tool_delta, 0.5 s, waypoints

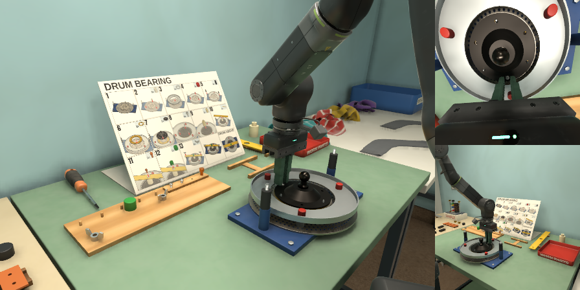R 166 334 685, 0 100 0, -77 0 -64, 12. Base. Camera 1239, 1 34 94, 100 -2 0

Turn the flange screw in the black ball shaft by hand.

R504505502500501377500 B500500500
